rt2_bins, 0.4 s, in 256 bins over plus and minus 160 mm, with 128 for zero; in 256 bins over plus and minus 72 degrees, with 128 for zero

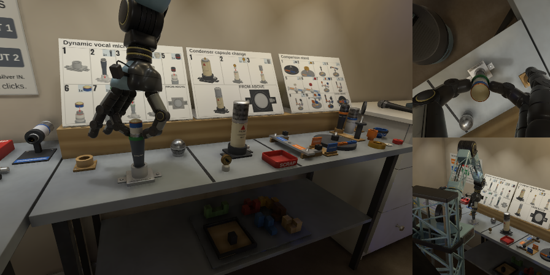R 695 185 125, -13 18 -98, 81 59 0, 32, tips 0 -31 161, 30 99 175, 0 25 162, -30 106 172. Camera 208 376 293, 71 -62 -33, -65 -76 3

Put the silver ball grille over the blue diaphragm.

0 128 128 128 128 128 128 6 128 92 133 128 142 118 128 167 134 128 136 122
